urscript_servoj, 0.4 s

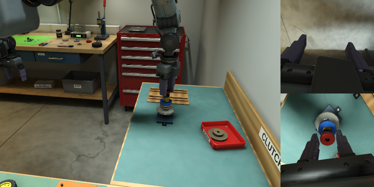R joints 12 119 -71 111 -29 10 -149, 164 -633 136, 0 0 -100, 90 -43 0, 41. L joints -28 -3 8 128 3 -101 -11, 267 287 33, 0 0 -100, 0 -100 0, 94. Torso joints 618. Base. Camera -609 -759 522, 85 27 -46, 30 -95 0
servoj([0.2081, 2.0839, -1.2397, 1.9430, -0.5019, 0.1788, -2.6078]) # right
rq_move(145) # right
servoj([-0.4803, -0.0580, 0.1329, 2.2381, 0.0539, -1.7553, -0.1977]) # left
rq_move(0) # left
set_torso([0.618])
set_base([0.000, 0.000, 0.0000])

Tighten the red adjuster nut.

servoj([0.2033, 2.0853, -1.2369, 1.9434, -0.4972, 0.1798, -2.6421]) # right
rq_move(253) # right
set_base([0.000, 0.000, -0.0004])
